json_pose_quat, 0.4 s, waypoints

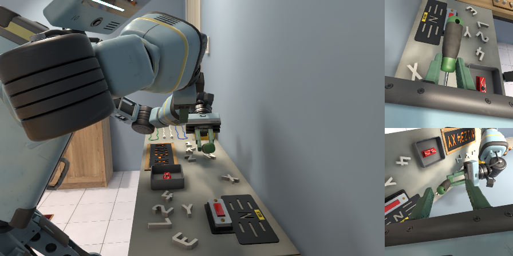R 384 -175 262, 12 73 -67, 9 67 74, 60. L 480 -39 116, -12 -81 -58, -99 15 -1, 26. Base. Camera 235 -927 381, 22 95 -22, 97 -23 -1
{"right": {"position": [0.384, -0.175, 0.262], "rotation": [0.037, 0.063, 0.912, 0.403], "gripper": 0.060}, "left": {"position": [0.480, -0.039, 0.116], "rotation": [0.348, 0.577, -0.675, 0.301], "gripper": 0.026}, "base": [0.000, 0.000, 0.000]}

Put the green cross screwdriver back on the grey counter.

{"right": {"rotation": [0.037, 0.063, 0.912, 0.404]}, "left": {"position": [0.501, -0.016, 0.048], "rotation": [0.258, 0.617, -0.707, 0.229], "gripper": 0.000}}
